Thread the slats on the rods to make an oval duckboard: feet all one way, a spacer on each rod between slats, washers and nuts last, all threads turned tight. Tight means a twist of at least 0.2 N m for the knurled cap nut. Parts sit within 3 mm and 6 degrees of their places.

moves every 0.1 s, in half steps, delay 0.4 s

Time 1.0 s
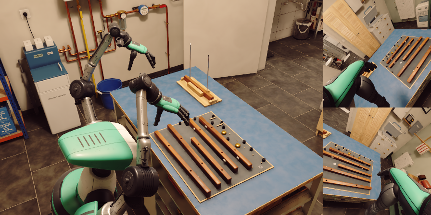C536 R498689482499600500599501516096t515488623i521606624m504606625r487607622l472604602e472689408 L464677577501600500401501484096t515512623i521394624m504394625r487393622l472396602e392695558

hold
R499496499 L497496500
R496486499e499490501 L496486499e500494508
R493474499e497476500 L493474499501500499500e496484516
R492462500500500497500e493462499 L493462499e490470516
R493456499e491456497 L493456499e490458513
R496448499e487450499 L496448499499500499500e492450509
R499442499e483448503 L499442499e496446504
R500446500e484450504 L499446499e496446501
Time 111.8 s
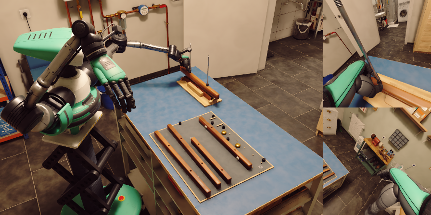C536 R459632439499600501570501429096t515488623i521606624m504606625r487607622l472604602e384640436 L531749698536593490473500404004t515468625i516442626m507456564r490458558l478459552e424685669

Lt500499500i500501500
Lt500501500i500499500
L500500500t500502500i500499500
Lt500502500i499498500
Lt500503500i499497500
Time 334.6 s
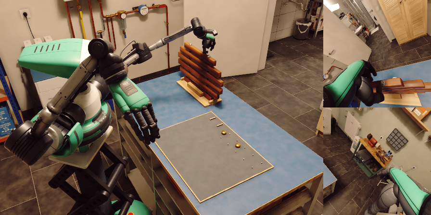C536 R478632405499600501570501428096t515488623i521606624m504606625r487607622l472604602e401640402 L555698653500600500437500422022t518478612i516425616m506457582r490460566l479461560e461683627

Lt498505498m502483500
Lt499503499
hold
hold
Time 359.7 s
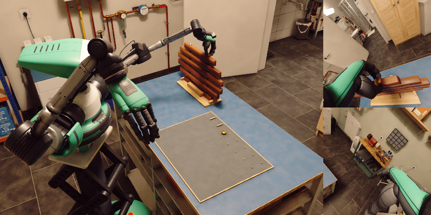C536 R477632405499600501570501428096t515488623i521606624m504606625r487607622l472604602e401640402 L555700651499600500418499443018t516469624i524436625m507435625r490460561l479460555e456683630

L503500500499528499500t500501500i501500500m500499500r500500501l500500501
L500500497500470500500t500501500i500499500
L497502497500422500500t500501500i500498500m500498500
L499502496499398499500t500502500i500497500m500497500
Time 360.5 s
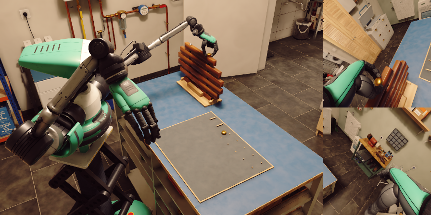C536 R477632405499600501570501428096t515488623i521606624m504606625r487607622l472604602e401640402 L555700652499600500401499486022t516471624i524435625m507433625r490460560l478460554e456683630

L501496501499388499500
L500496500500420500500i499504500m500505500
L499498499501466501500t501496499i499500500m500500499
L499500499501526501500t502491497i499501499m499502498r500500498l500499498
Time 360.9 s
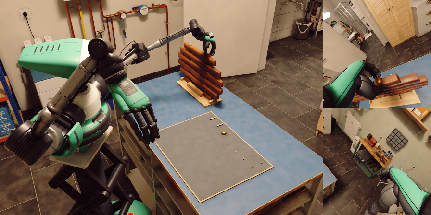C536 R477632405499600501570501428096t515488623i521606624m504606625r487607622l472604602e401640402 L555701651501600500441500419025t515472624i524433625m507432625r490460563l479461557e464685625

L497502500500576503500t502490497i500502499m499503498r500500497l500500497e440498550
L496502501500604503500t501494498m500503499
L496502499500614503500m500503499r500500497l501500498
L499500499499614501500t499493498i499504499m500503499r500500497l501499498
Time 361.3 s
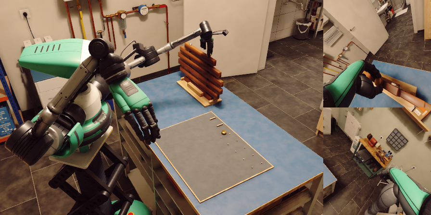C536 R478632405499600501570501428096t515488623i521606624m504606625r487607622l472604602e401640402 L555701651501600500481500402020t514470625i524436625m507434625r490460566l479461559e470685620

L500500500499614501500l501499498
L501500501500612500500m500504499r500500497l500500498
L501498504500610500500l500500498
L503498503499580499500t500497500i500502500m500502500r500500499l500500499
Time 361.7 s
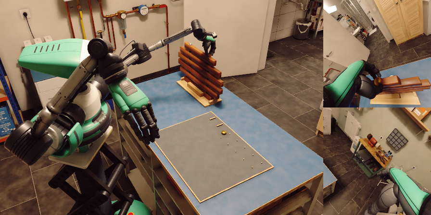C536 R477632405499600501570501428096t515488623i521606624m504606625r487607622l472604602e401640402 L555700651499600500420499440019t516469624i524435625m506434625r490460562l479461556e457683630

Lt499500500i501500500m500499500r500500502l500500501
L500500497501480499500t500501500i500499500r500500502
L499500499500432500500i500497500m500497500
L497502497499402499500t500501500
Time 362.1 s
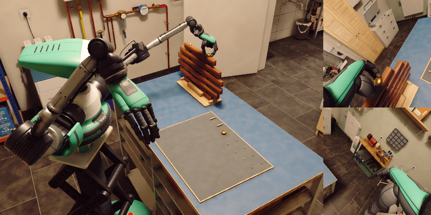C536 R477632405499600501570501428096t515488623i521606624m504606625r487607622l472604602e401640402 L555700651499600500401499513019t516469624i523435625m506435625r490460559l479460553e462683626

L500500497499392499500i500499500m500499500
L503500497500388497500t500501500m500501500l501500501
L504498499500386497500t500502500i500499500m500501500r500500502l500500502e542506477
L503498500500386497500t500497500i500504500m500504500r500500505l500501505
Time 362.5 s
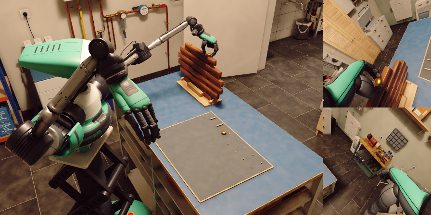C536 R477632405499600501570501428096t515488623i521606624m504606625r487607622l472604602e401640402 L555700652499600500401499490023t515471624i524434625m506433625r490460561l479460554e456683630

L503494500499386499500
L501496499500412500500i500504500m500504500
L500498497501456501500i500499500m501500500
L499500499501514501500t501493498i499501499m500502499r500499498l500499498
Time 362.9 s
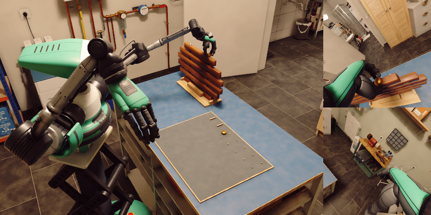C536 R478632405499600501570501428096t515488623i521606624m504606625r487607622l472604602e401640402 L555701651501600499438500422025t515472624i524433625m506433625r490460562l479460556e462684626

L497502500500568503500t502492497i499502499m500503498r500500497l501500497
L496502501500600503500t501495498l501499497
L496502499500612503500t500495499r500500497l501499497
L499500499499614501500i500504499r500500497
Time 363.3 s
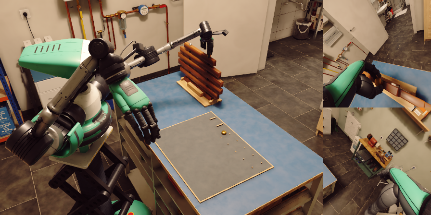C536 R478632405499600501570501428096t515488623i521606624m504606625r487607622l472604602e401640402 L556701651501600500482500402021t515471625i524435625m506434625r490460566l479461559e470685620

L501500499499614501500t499493498l500500498
L503500500500614500500r500500497l500500498
L503498503500610500500t499493498l500500498e534494483
L501498501499588499500r499499497l500499498
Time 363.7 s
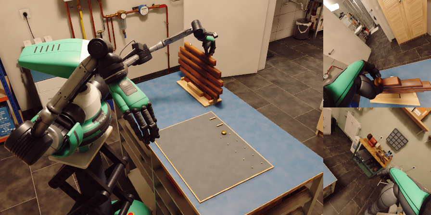C536 R477632406499600501570501428096t515488623i521606624m504606625r487607622l472604602e401640402 L555701651499600500423500436019t517469624i523435625m506435624r491460562l479460555e457684629

L501498499500548497500
L501498499501516499500
Lt499492498m500503499r500499499l500499499
hold
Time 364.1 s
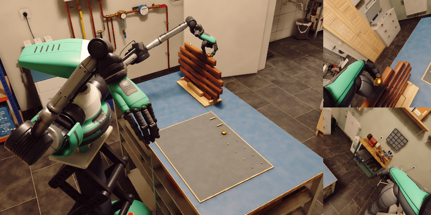C536 R477632406499600501570501428096t515488623i521606624m504606625r487607622l472604602e401640402 L555700652499600500400499509019t516469624i524436625m506435624r491460559l479460553e461683627

L499498499500500500500
Lt499495499i499501500m500502500r500498499
Lr500499500
hold
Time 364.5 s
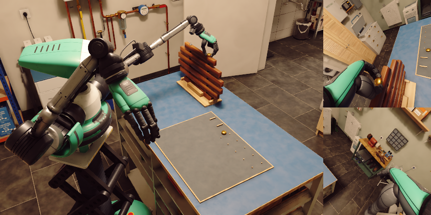C536 R477632406499600501570501428096t515488623i521606624m504606625r487607622l472604602e401640402 L555701651500600500403500522019t516469624i524436625m506435624r490459557l478459552e463682626

Lt500497500i500501500m500501500
L501500499500496500500t500499500m500500499
L501500499500476500500t500501500i500499500m500499500
L500502497500438500500t500501500i500498500m500498500
L499502499497408500500t500501499i500497500m500498500
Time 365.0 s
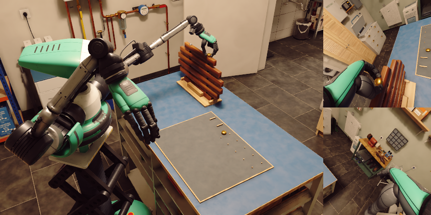C536 R477632405499600501570501428096t515488623i521606624m504606625r487607622l472604602e401640402 L555700651500600500403500522019t515470624i523435625m506435625r490457557l478458551e463682626

L500502497499392499500i500499500m500499500
L500498497499388499500
L503498497500386497500t500502500r500501502l500501501
L503496500500386497500t500497501i500504500m501503500r500502510l501503508
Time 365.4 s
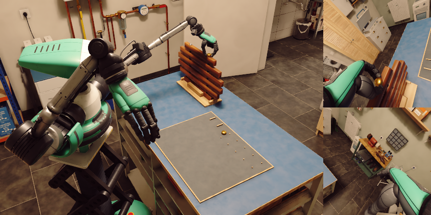C536 R478632405499600501570501428096t515488623i521606624m504606625r487607622l472604602e401640402 L555701651499600500400499493023t515472624i524434625m506434625r490457557l478458551e456683630

L503498500500386497500t500497501m501504501r500502509
L501496501500404500500e576494440
L499498499500446503500t500498499i500500499m500500499
L499498499500500503500t501494498i500501499m500503498r500500498l500499498
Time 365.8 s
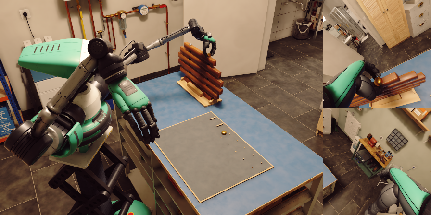C536 R477632405499600501570501428096t515488623i521606624m504606625r487607622l472604602e401640402 L555701651501600499435500424024t515473624i524434625m506433625r490458558l478459552e462685626

L497502500500558503500t502491497i499503499m499504497r500500497
L497502500501596501500t502493498r500500497l501500497
L496500499501612501500t500493498i499504499m500506498r500500497l501500498
L496500499499614501500m500505499r500500497l501500498
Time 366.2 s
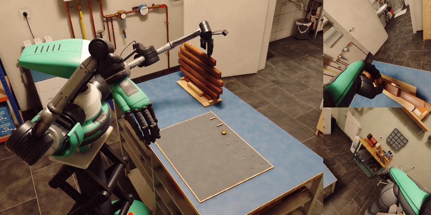C536 R478632405499600501570501428096t515488623i521606624m504606625r487607622l472604602e402640402 L555701651501600500482500402021t514471624i524436625m506434626r490460566l479461559e471684619

L500500500499614501500t498494498r500500497l500500498
L501500501499614501500r500500497l500500498
L501498504500610500500
L501496504499596499500t498496499i500502500m500503499
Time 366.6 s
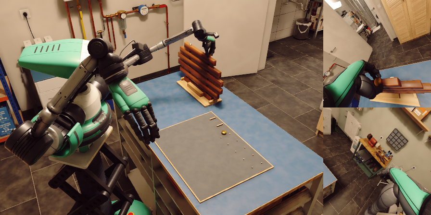C536 R477632405499600501570501428096t515488623i521606624m504606625r487607622l472604602e401640402 L555701651500600500426500433018t517469624i523437625m506435625r490460562l479461556e457684629

L500498503499556499500t500499500i500501500m500501500r500500501l500500501
L499500499499506499500t500501500i500499500m500499500
L496500499500450500500t500501500i500498500m500498500
L496500499500410500500t500502500i500498500m500498500
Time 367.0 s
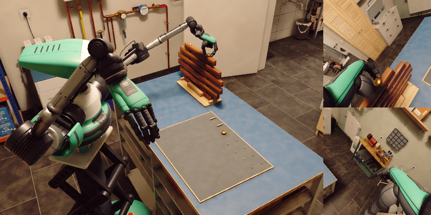C536 R478632405499600501570501428096t515488623i521606624m504606625r487607622l472604602e401640402 L555701651499600500400499506018t517469623i523438624m506435625r490460559l479461553e462683627

L499500496499392499500
L503502497497388497500e497498503
L504500499500388497500
L503496500500386497500t498499500i500499500m501503500r500500506l500500505
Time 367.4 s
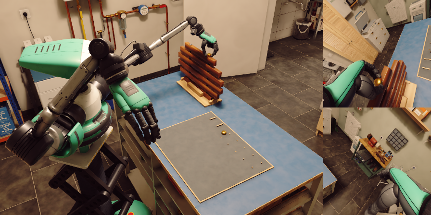C536 R478632405499600501570501428096t515488623i521606624m504606625r487607622l472604602e402640402 L555701651499600500400499498021t517471624i523436625m506433625r490460560l479461554e457684629

L503498500499386499500t498497501m501505500
L501496501500396500500t498500500m501500500l500500504
L500498497501438501500t500495499i500502500m500501499r499499500l501500500
L500500497501490501500t501491497i500505499m499503498r500500497l501500497e506494494
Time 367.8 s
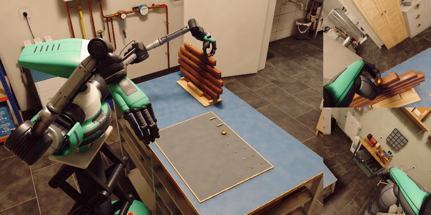C536 R477632405499600501570501428096t515488623i521606624m504606625r487607622l472604602e401640402 L555701651500600500432500427023t517472624i523435625m506433625r490460560l479461555e461684627

L497502500500548503500r500500497
L496502501500590503500m500505498r500500497
L496502499500610503500r500500497l500500498
L497502500499614501500t498494499m500504499l500500498
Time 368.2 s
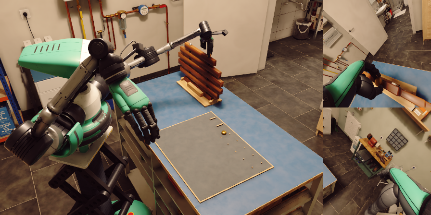C536 R478632405499600501570501428096t515488623i521606624m504606625r487607622l472604602e401640402 L555701651501600500482500402021t515470624i523435625m507434625r490460565l479461559e471685619

L500502500499614501500i499503500r500500497l500500498
L501500501499614501500r500500497l500499498
L503500503500612500500
L501498504500602500500t499495498i500502499m500503499l500500499
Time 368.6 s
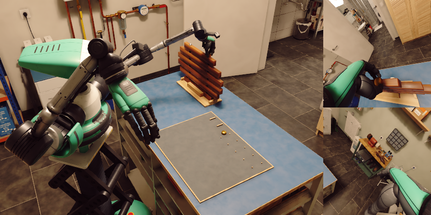C536 R477632405499600501570501428096t515488623i521606624m504606625r487607622l472604602e401640402 L555701651499600500428500430018t517469623i524437624m506435624r490460561l479461555e458684629

L501500501499564499500t500498500i500501500m500501500r500500501l500501500
L500500500499516499500t500501500i500499500m500499500l500501501
L499500499499460499500t500501500i500498500m500498500
L499502499500418500500t500501500i500497500m500498500
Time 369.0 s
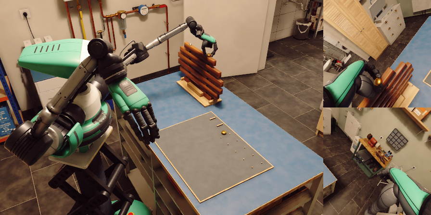C536 R477632405499600501570501428096t515488623i521606624m504606625r487607622l472604602e401640402 L555700651499600500400499502018t516469624i523437625m506435625r490460558l479460553e461683627

L499502496499396499500t500501500m500498500
L501500496499388499500m500499500
L503500497500386497500m500501500e523504489
L504496499500386497500t499499500i500502500r500500507l501500506
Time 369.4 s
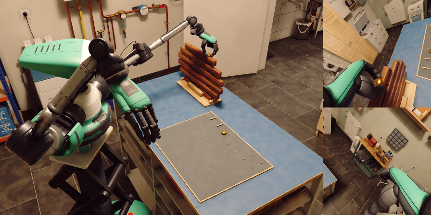C536 R478632405499600501570501428096t515488623i521606624m504606625r487607622l472604602e402640402 L555701651499600500400499501021t516471624i524435625m506434625r491460559l478461554e457684629

L503494500500386497500t499497500i500504500m501504500
L501496501499392499500m501504500
L501496499500428500500t500499500i500500499m500499500l500500501
L500498497501478501500t502494498i500501499m500500499r499499499l500500499
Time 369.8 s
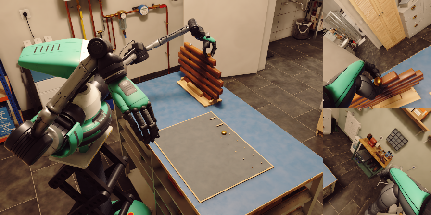C536 R477632405499600501570501428096t515488623i521606624m504606625r487607622l472604602e401640402 L555701651500600500429500430023t516471624i524433625m506433625r491460560l478461554e460684627

L499502499500538503500t502490497i499503499m499503498r500500497l500500497
L496504501500584503500t501495499i500502500m500503499r500500497
L496502501500608503500t500498500r500500497l501500497
L497502500500614503500t499497500i500503500r500500497
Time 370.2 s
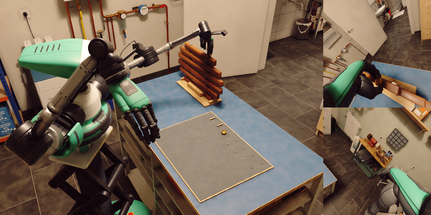C536 R478632405499600501570501428096t515488623i521606624m504606625r487607622l472604602e401640402 L556700651501600500483500402021t515471624i524436625m506434625r491460566l479461560e472685619

L500502500499614501500t499495499r500500497l500500498
L500502500499614501500t499494498i499503499m500503499r500500497l500500498
L500500503500612500500t499493498i499503499r500500497l500500498e508494497
L501498504499608499500l500499498
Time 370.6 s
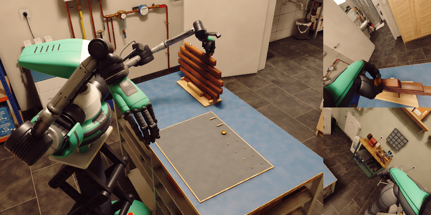C536 R477632405499600501570501428096t515488623i521606624m504606625r487607622l472604602e401640402 L555701651499600500431500427019t517469624i524436625m506435625r490460563l479461556e459685628

L503498503499574499500t499492498i499504499m500504499r500499498l500499498
L503500500499534499500
L500498500t499494498i500504499r499499498l500499499
Lt499496499i500503499m500503500r499499499
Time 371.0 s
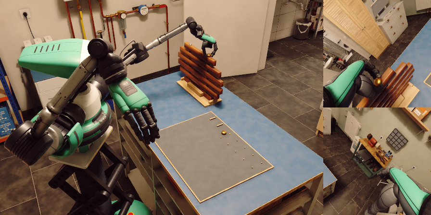C536 R477632405499600501570501428096t515488623i521606624m504606625r487607622l472604602e401640402 L555701651499600501400499499018t516469624i523436625m506435624r490460559l479461554e460683628

Lr499498499
hold
Li500502499m500502499r500499500
L500500500500498500500t500498500i500501500m500501500r500501500
